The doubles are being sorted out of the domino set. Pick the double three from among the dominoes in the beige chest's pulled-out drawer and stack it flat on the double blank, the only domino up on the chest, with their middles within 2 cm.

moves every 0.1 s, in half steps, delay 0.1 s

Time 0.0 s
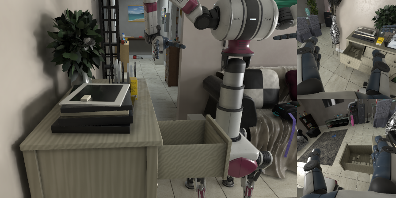C518 R528526542539521410408516464126t500425645i523574647m500574647r477574647e508443557 L659509508414515452452501587126t500576645i523426647m500426647r477426647e772465570

hold
Ri500503499r500503499
Ri500511495r500511495
Ri500517491r500517491
Ri500521487r500521487
Ri500517489r500517489
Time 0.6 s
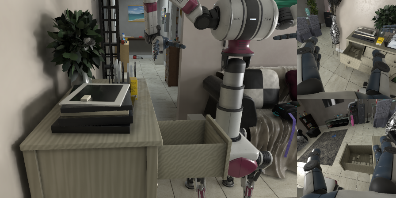C518 R528526542539521410408516464126t500425645i523589639m500574647r477589639e508443557 L659509508414515452452501587126t500576645i523426647m500426647r477426647e772465570

Ri500512492r500512492
Ri500508494r500508494
hold
Rt500501500m500499500
R502510489t500509500m500491500
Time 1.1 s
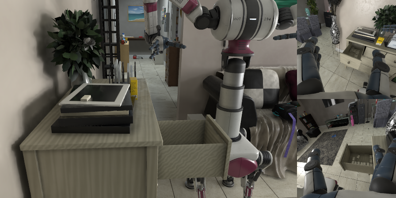C518 R528526542539521410408516464126t500424645i523602630m500574647r477602630e508443557 L659509508414515452452501587126t500576645i523426647m500426647r477426647e772465570

R503528472t500512500m500488500
R507546454t500511500m500489500
R513560438t500509499m500490499
R518568427504502502500t500507499m500489499
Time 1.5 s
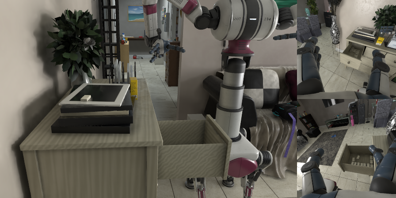C518 R529533534539521410408517464107t500436645i523603629m500561647r477603629e504448558 L659509508414515452452501587126t500576645i523426647m500426647r477426647e772465570

R523570424508504504500t500507500m500489500
R528570423516508506500t500507500m500488500e485528506
R529570422524514508500t500507500m500487500
R532568423528518510500t500508500m500488500
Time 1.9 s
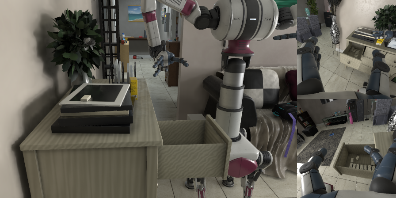C518 R534548518535528411407517469086t500443645i523603629m500547647r477603629e500455559 L659509508414515452452501587126t500576645i523426647m500426647r477426647e772465570

R535568423532518512500t500508500m500488500
R537568422534518511500t500509500m500488500
R536568425534518511500t500509500m500490500e500540468
R534570426534518511500t500510500m500495500e512542443
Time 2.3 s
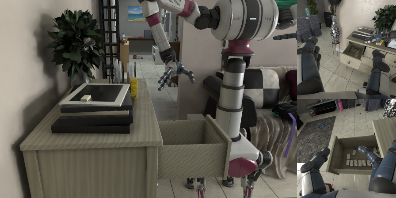C518 R541563501521549415402514485064t500452645i523603629m500533647r477603629e499463555 L659509508414515452451501587126t500576645i523426647m500426647r477426647e772465570

R532572425534516511500t500509500m500496500e538534409
R529574425534516511500t500511500m500498500
R526578427534518511500t500511500
R521582431531516510500t500502499m500496499
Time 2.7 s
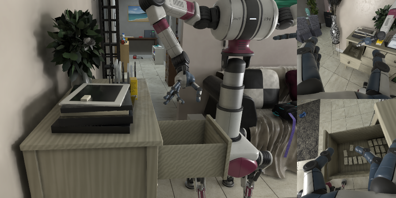C518 R547580485506568427400508500048t500462645i523603629m500528647r477603629e511469533 L659509508414515452451501587126t500576645i523426647m500426647r477426647e772465570

R513586433530516509500t500504499i500497503m500491498r500497503
R505588439524512508500t500501500i500499500m500499500r500499500
R497588446516508506500t500505499i500499501m500497499r500499501
R492584460t500504500i500502498m500505501r500502498
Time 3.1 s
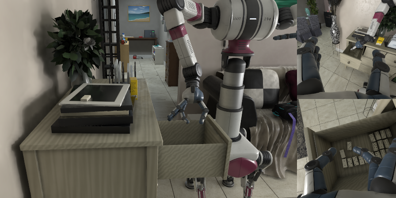C518 R550598472494581441401501511039t500467645i523600631m500524646r477600631e530478516 L659509508414515452451501587126t500576645i523426647m500426647r477426647e772465570

R488574475503502501500
R488560486
R493546493i500502498r500502498
R496530498
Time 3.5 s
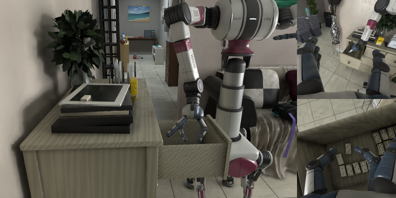C518 R548612467493582443401500513040t500470645i523600631m500527646r477601631e533488514 L659509508414515452452501587126t500576645i523426647m500426647r477426647e772465570

hold
hold
hold
hold
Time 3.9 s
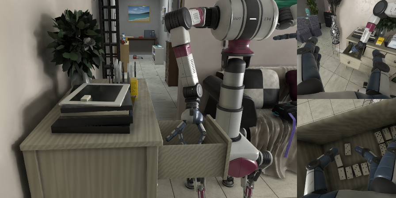C518 R548616466493582443401500513040t500470645i523601631m500528646r477601631e533492514 L659509508414515452452501587126t500576645i523426647m500426647r477426647e772465570

R498522497
R497544495
R497560495
R496566493498500501500
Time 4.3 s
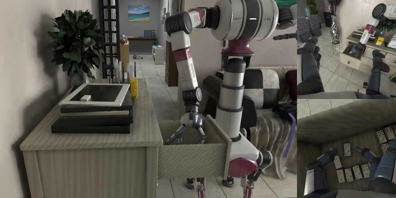C518 R547624465493582443401500513040t500470645i523601631m500528646r477601631e535500514 L659509508414515452452501587126t500576645i523426647m500426647r477426647e772465570

R497566495
R498558497
R499546498
R499536498
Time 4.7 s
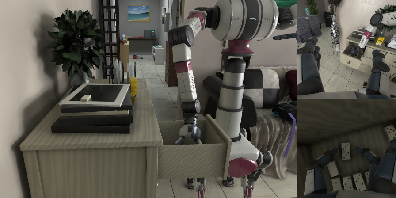C518 R546636464493582443401500512040t500470645i523601631m500528646r477601631e538512515 L659509508414515452452501587126t500576645i523426647m500426647r477426647e772465570

R500526500
R500518500
R500510500
hold
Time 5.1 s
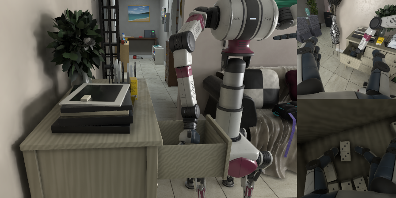C518 R546640464493582443401500512040t500470645i523601631m500528646r477601631e539516516 L659509508414515452452501587126t500576645i523426647m500426647r477426647e772465570

hold
Rt500503500i500502498m500496500r500502498
R500502500501500502500t500504500m500495500
hold
Rt500504500i500502498m500495500r500502498
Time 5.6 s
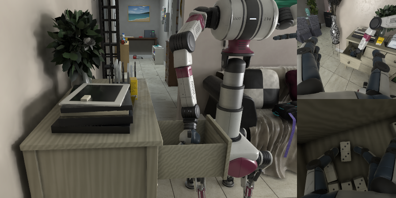C518 R547640464493582443401500512034t500472645i523601631m500524646r477601631e539516516 L659509508414515452452501587126t500576645i523426647m500426647r477426647e772465570

Rt500504500m500495500
Rt500504500
Rt500505500m500495500
Rm500496500
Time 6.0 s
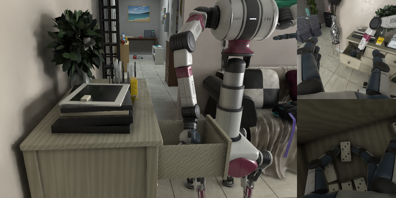C518 R547640464493582443401500512028t500474645i523600632m500519646r477600631e539516516 L659509508414515452452501587126t500576645i523426647m500426647r477426647e772465570

Rt500505500m500496500
Rt500505500m500495500
Rt500501500m500499500
Rt500504499i500501499m500495498r500501499
Rt500506498i500498502m500492497r500498502
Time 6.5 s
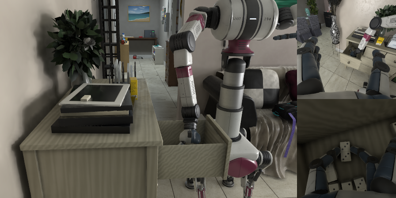C518 R547640464493582443401500512023t500476645i523600632m500516647r477600632e539516516 L659509508414515452452501587126t500576645i523426647m500426647r477426647e772465570

Ri500495504r500495504
Rt500507498i500495504m500492497r500495504
Ri500495504r500495504
Ri500496503r500495503
Rr500496503
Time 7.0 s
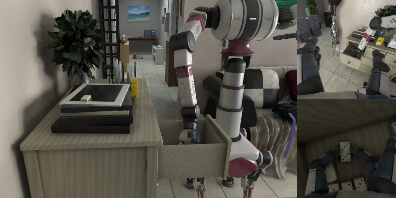C518 R547640464493582443401500512021t500477645i523594636m500515646r477596635e539516516 L659509508414515452452501587126t500576645i523426647m500426647r477426647e772465570

R499492503
R501472502i500499501r500494504
R504444499i500499501r500496503
R509422503t500504499i500500499m500495499r500498501e490420482
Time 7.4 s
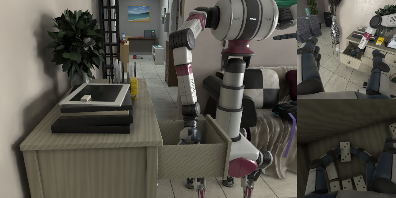C518 R547634465492582443401499512021t500477645i523592638m500515646r477590639e538510515 L659509508414515452452501587126t500576645i523426647m500426647r477426647e772465570

R514404503i500502499m500496499r500501499e489406483
R515396504m500495499r500503497e484400491
R512392507500506500500t500505499i500498501m500493498e492396496 Le501504502
R507388507500516500500i500498501m500492497r500506496
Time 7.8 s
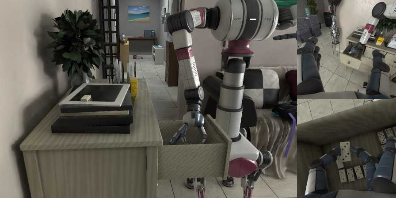C518 R549616466492582443401500513021t500477645i523593637m500516647r477588641e536495513 L659509508414515452452501588126t500576645i523426647m500426647r477426647e772466570

R502388506502524499500t500506499i500497502m500491497r500505497
R492390506502528499500t500506498i500496503r500503498
R479392505501532502500i500495503
R467394505501534502500i500497502
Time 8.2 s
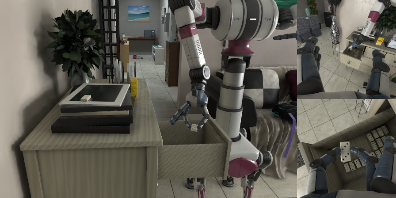C518 R548592467483582445405500530021t500477645i523589640m500515647r477592638e536472514 L659509508414515452452501588126t500576645i523426647m500426647r477426647e772466570

R457398505501536502500
R445406504500536500500i500499500r500499501
R432414503500534500500
R422420502501534502500
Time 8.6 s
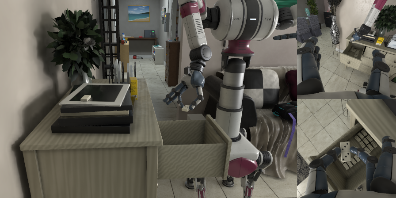C518 R536569468469582452417501555021t500477645i523585642m500516647r477591638e537448522 L659509508414515452452501588126t500576645i523426647m500426647r477426647e772466570

R415428502501530502500i500497501
R409436501501524502500e513448530
R403446503500516500500e505460528
R399452503500508500500t500504499i500501500m500494498r500501499e493470529
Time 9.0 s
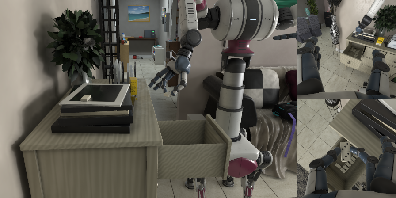C518 R517556469461582458427500569021t500477645i523582643m500516647r477591639e539437529 L659509508414515452452501588126t500576645i523426647m500426647r477426647e772466570

R395460501t500503499i500504498m500495498r500503498
R393468502i500506497
R391476503i500505497m500494498
R391482503i500504498r500502498
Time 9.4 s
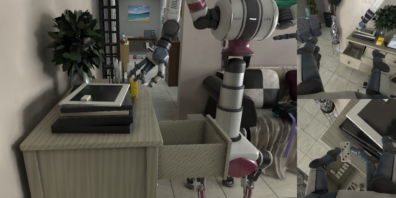C518 R494549469461582458428500569021t500477645i523587640m500516647r477594637e535435533 L659509508414515452452501587126t500576645i523426647m500426647r477426647e772466570

R389488503
R389494503
R391500503
R394506504i500501499
